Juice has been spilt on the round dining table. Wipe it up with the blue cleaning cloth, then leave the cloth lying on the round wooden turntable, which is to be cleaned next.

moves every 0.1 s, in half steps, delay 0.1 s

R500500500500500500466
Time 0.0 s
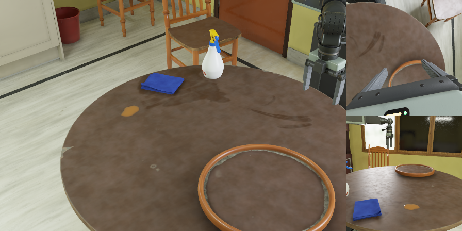C536 R622718574500600500563500422110e630651598

R496500505
R488500512500498500500
R475500524503496499500
R463500536504494497500
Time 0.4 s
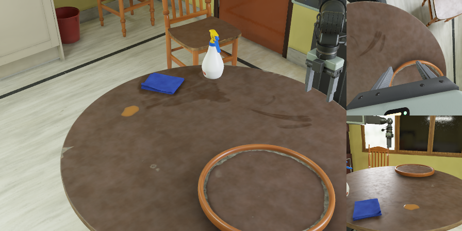C536 R619718576500600501564500423076e627651600

R448500548504492497500
R437500563505490498500
R429498570508490497500
R427498569508490497500
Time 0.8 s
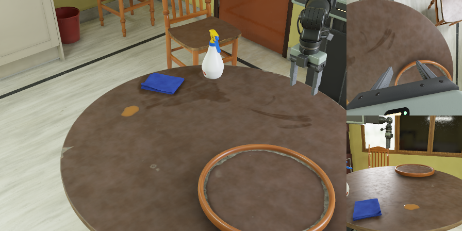C536 R606718589503600504569501428076e615651609

R425498568506490496500
R428498567505490498500
R428498567507490499500
R427498569508488497500
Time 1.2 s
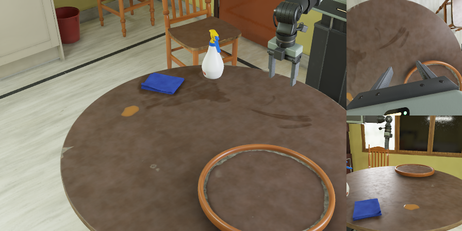C536 R590718604505600508575502434076e601651620

R427498569508488497500
R424498570507490499500
R425498568507490499500
R424496570508490497500
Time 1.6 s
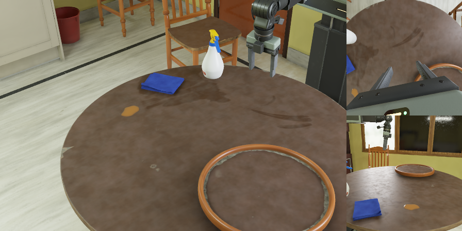C536 R574717620507599513580503440076e587651630

R424496570508490497500
R425496568507490499500
R425496568507488499500
R424496570505488498500
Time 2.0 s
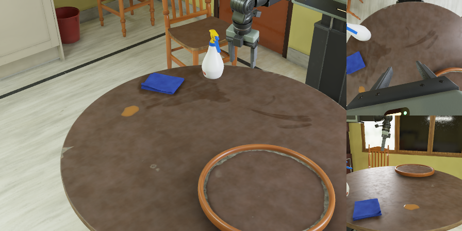C536 R558717635508598518585503447076e572651639

R422496569505490498500
R422496569508490497500
R423496568508488497500
R422496569507488499500
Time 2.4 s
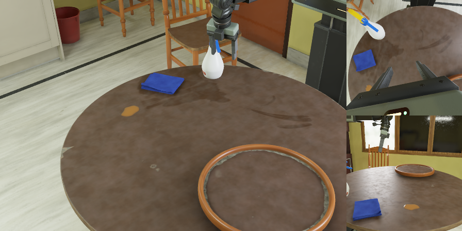C536 R542716650509597523589502454076e557651649

R422494569507490499500
R421494568507490499500
R420494570507488499500
R422494569507488499500
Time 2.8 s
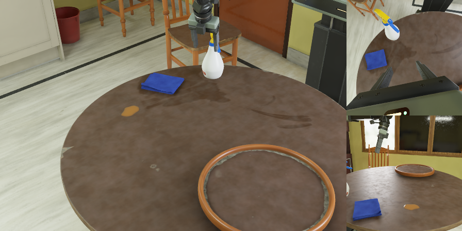C536 R525715666509596528592502462076e542651658

R420494570508490497500
R421494568506490496500
R421494568505490498500
R419494568507488499500
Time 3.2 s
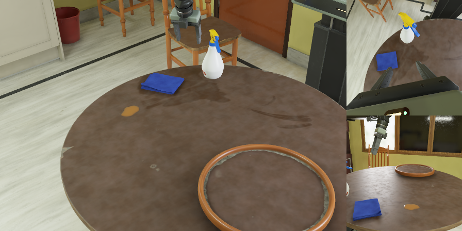C536 R508714681510594532595501469076e525651668

R419494568507488499500
R420494566507490499500
R426494562507490499500
R439494553505490498500
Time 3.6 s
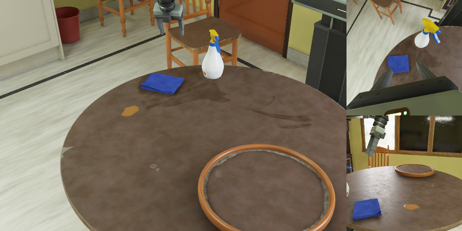C536 R489713697509592538598500478076e510651677

R455496538
R467496526504496502500
R482496514
hold
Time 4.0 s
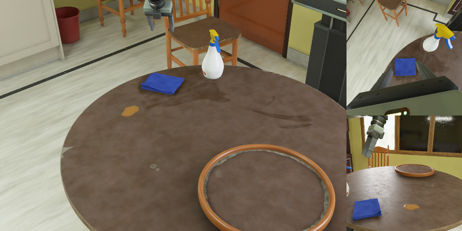C536 R484712702508591540598500480076e503651681

R499500502500500500500
R500500500
hold
R501502498
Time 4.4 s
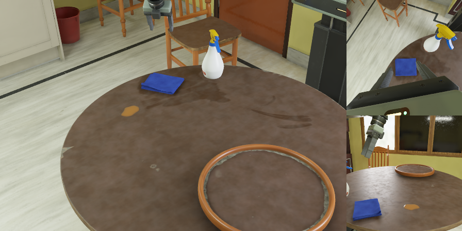C536 R484712703508591540598500481076e503651681

R500508500e500510500
R500518500e500518500
R500528500e500528500
R500538500e500538500
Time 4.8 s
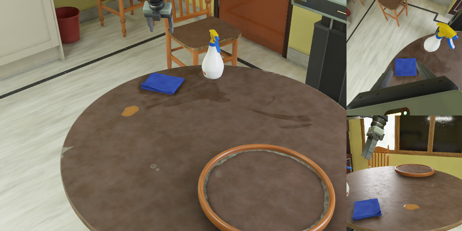C536 R484716702508591540598500480076e503655681

R500546500e501542503
R500554500e501546507
R500558500e503544508
R500556500e502544505
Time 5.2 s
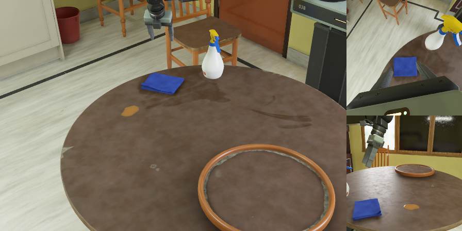C536 R484726702508592538598500480076e503665682

R500552500e501544503
R500554500e501544503
R500554500e501544503
R500554500e501544503
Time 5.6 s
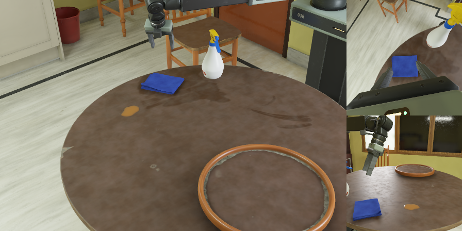C536 R484736702507592538598500480076e503675682

R500552500e500544500
R500552500e500544500
R502554501e501544503
R500552500e501544503
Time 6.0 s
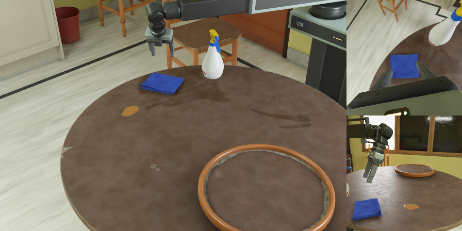C536 R484748703508592538598500480076e503685682

R500554500e501544503
R500554500e499544502
R500554500e501544503
R500554500e499544502
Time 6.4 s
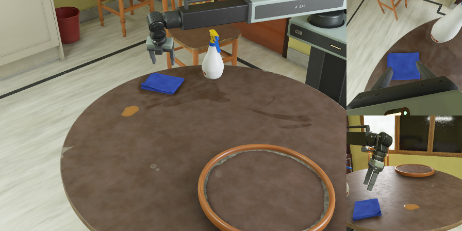C536 R484756702507592538598500480076e503695682

R500554500e500544500
R500554500e500544500
R500552500e500544500
R500552500e500544500
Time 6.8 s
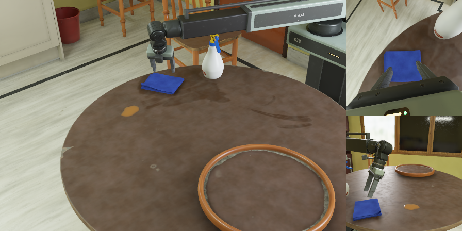C536 R484766702508592538598500480076e503705682

R500548500e499544497
R500540500e499544493
R500530500e498532495
R500516500e499518497
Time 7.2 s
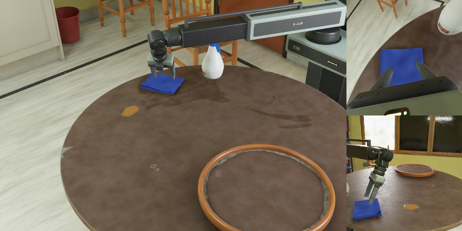C536 R483775703508591540598500480076e503714681

hold
hold
hold
hold
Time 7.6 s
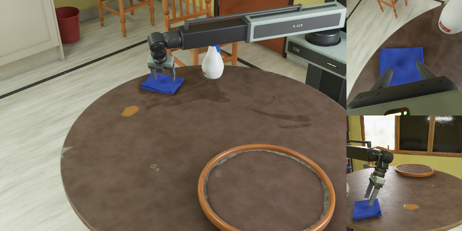C536 R483775703508591540598500480076e503714681

R500502500
hold
R500504500
R500504500
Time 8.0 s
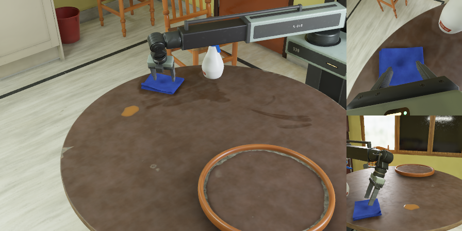C536 R483776703508591540598500480076e503715681

R500506500
R500506500
R500508500
R500508500
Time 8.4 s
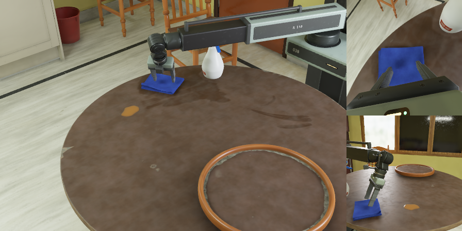C536 R483777703508591540598500480076e503716681

R500508500
R500508500
R502510501
R500510500
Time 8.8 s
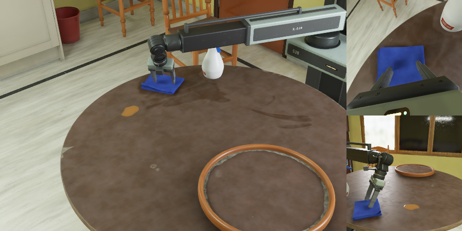C536 R484779703508591540598500480076e503718682

R500510500
R500510500
R500510500
R500510500
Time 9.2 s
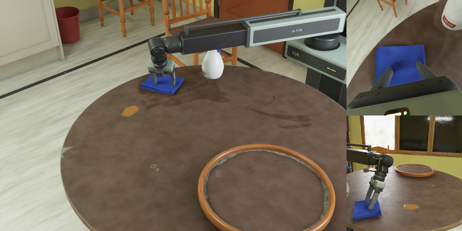C536 R484782703508591540598500480076e503720681

R500508500
R500508500
R500498500e500498500
hold
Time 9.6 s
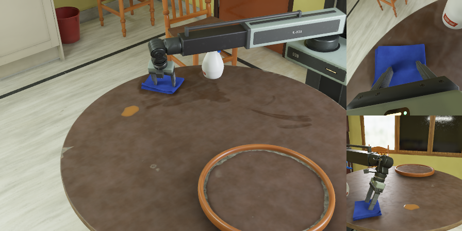C536 R484782702508591540598500480076e503721681

hold
hold
hold
R500500500500500500490
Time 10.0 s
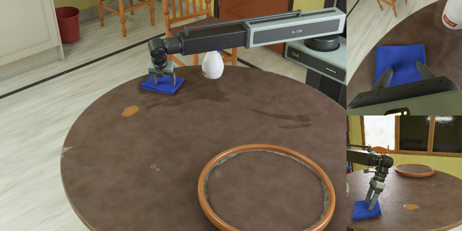C536 R484782703508591540598500480076e503721681

R500500500500500500490
R500500500500500500490
hold
R500500500500500500490
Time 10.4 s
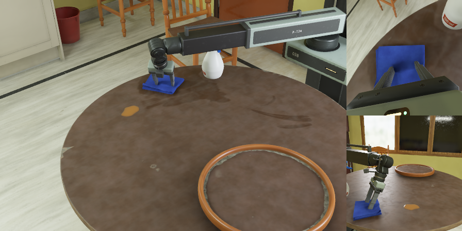C536 R484782703508591540598500480066e503721681

R500500500500500500490
R500500500500500500490
hold
R500500500500500500490
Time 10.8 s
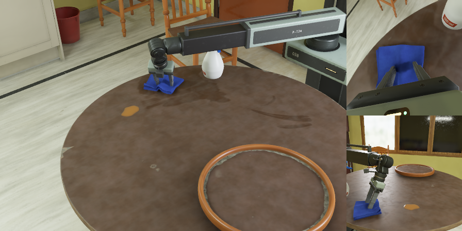C536 R484782703508591540598500480056e503721681

R500500500500500500490
R500502500500500500490
R498502499500500500490
R498500499500500500490
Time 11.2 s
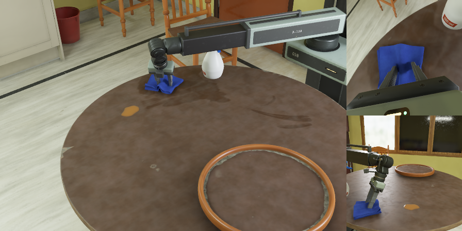C536 R484782702508591540598500480047e503721681

hold
hold
R499500502499500502490
R499500502500500500490
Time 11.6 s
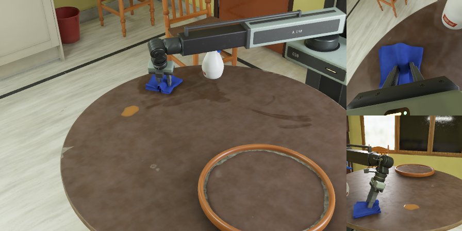C536 R484782702508591540598500480037e503721681

R500500500498500499490
hold
R500500500500500500490
R500500500500500500490
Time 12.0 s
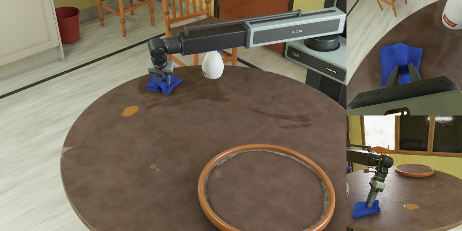C536 R484782702508591540598500480027e503721681

R500500500500500500490
R499500502500500500491
R499500502500500500491
R500500500500500500491
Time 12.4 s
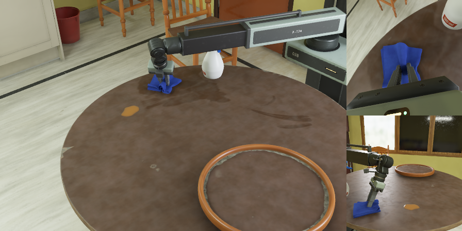C536 R484782703508591540598500480014e503721681

hold
R498502499500500500493
R498502499500500500493
R500500500499500502493
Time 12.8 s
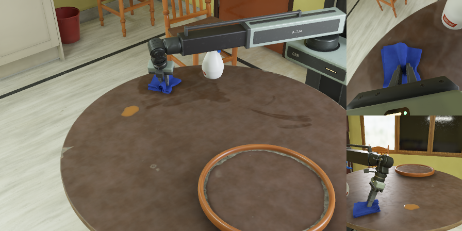C536 R484782703508591540598500480013e503721681

R500500500499500502493
R500500500500500500493
R498502499500498500493
hold
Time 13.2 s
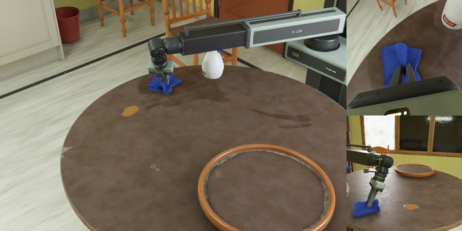C536 R484782703508591540598500480013e503721681

hold
hold
hold
hold
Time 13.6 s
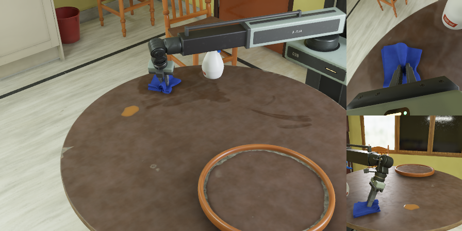C536 R484782703508591540598500481013e503721681

hold
R500496500
R500484500e499484502
R500468500e499468502
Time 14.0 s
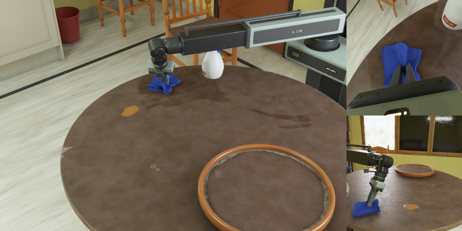C536 R484780703508591540598500481013e503720681

R500454500e496458498
R500444500e496456494
R500442500e496454494
R500446500e497456496
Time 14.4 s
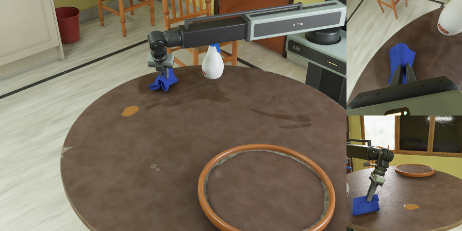C536 R484771703508591541598500481012e503710681

R500446500e497456496
R500450500e497456501
R500462500e498458508
R499478502e499476506
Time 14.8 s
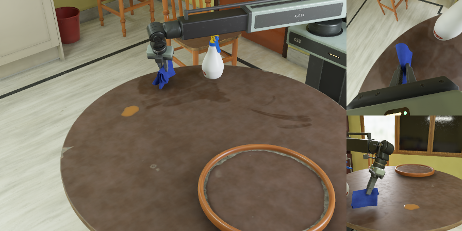C536 R484760703508591540598500481012e503700681

hold
hold
hold
hold
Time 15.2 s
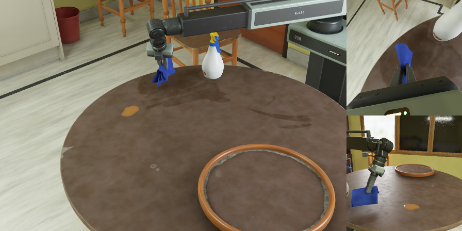C536 R484760703508591540598500481012e503699681

hold
hold
hold
hold
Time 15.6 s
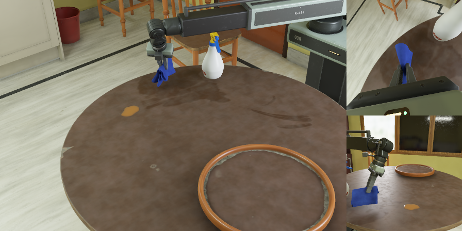C536 R484760703508591540598500481012e503699681

hold
hold
hold
hold
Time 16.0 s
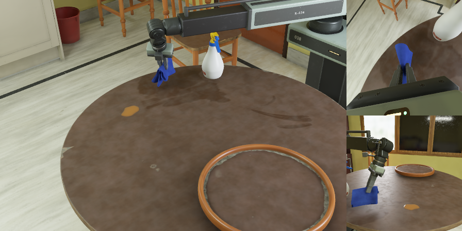C536 R484760703508591540598500481012e503699681

hold
R495500497500496500500
R489502495497492501500
R483504490496486503500
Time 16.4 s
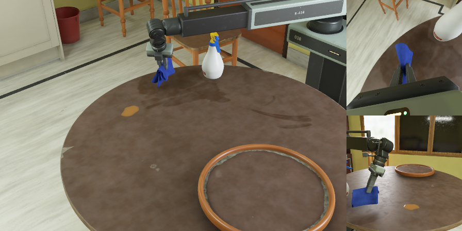C536 R482761702507592540599500483012e503699681

R476504486494478504500
R467506480494472504500
R461506475493466505500
R460506472492464507500
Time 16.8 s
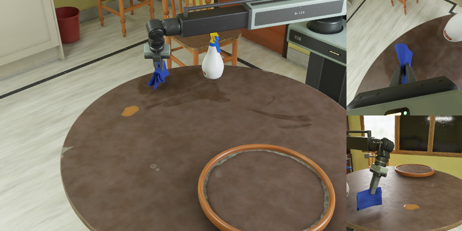C536 R476762698497593536600502503012e502699680

R462506468490464506500
R463506467490464506500
R466504464491464505500
R469504463491464505500
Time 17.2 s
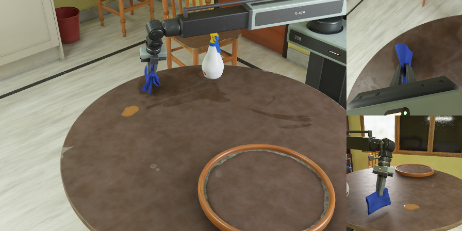C536 R468763691485595527596507529012e502699679

R471502459490464506500
R472502458490464506500
R474500457490464506500
R477500456490466506500
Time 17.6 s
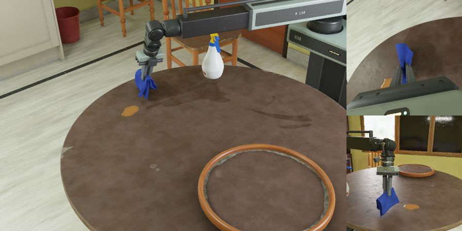C536 R461763681475596514583514554012e502699678

R480498455493464505500
R480498453493464505500
R485498453491466505500
R489498457491470505500
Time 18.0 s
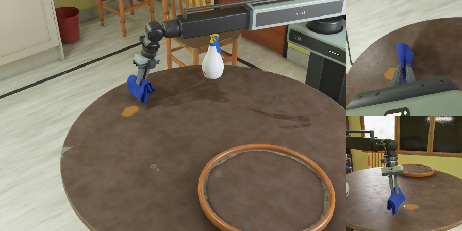C536 R457763672470595503568519571012e502699676

R493496463491474505500
R497496474494480504500
R498498486496488503500
R499500493
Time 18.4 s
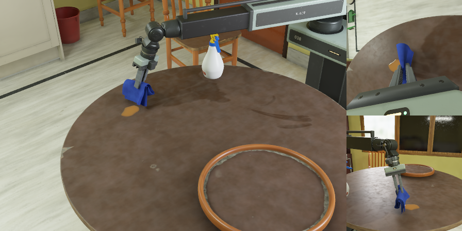C536 R456763666468595495557523579012e502699676

R499500497500498500500
R500498500500498500500
hold
hold
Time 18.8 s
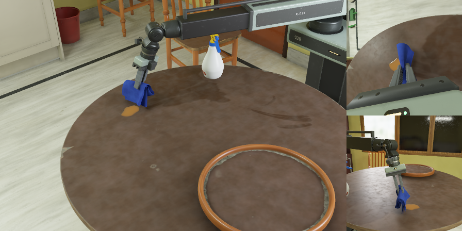C536 R456763666468595495557524579012e502699676

hold
hold
hold
hold
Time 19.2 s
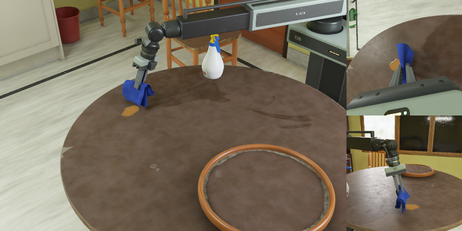C536 R456763666468595495557524579012e502699676

hold
R500504500
R500516500e498516499
R500532500e498532499
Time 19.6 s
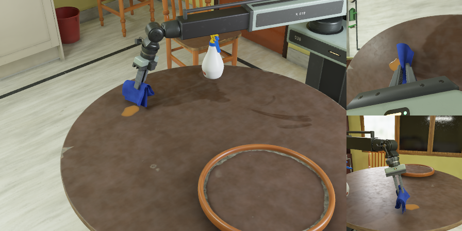C536 R456764666468595495557524579012e502701676

R500546500e496542498
R500554500e492544498
R500556500e492544498
R500552500e496544498
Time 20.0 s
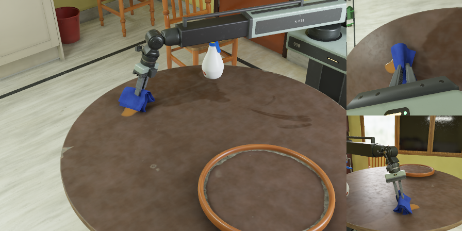C536 R456774666469595495557523579012e501711676

R500542500e506544501
R500524500
hold
hold
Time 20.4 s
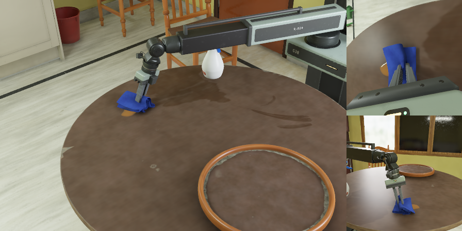C536 R456780666468595495557524579012e502717676

hold
R501500483
R502500463
R489500444
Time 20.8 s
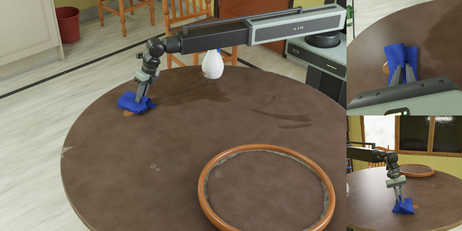C536 R456780662468595495557524579012e502716672

R474498434
R459498427499498502500
R450498425
R443498433
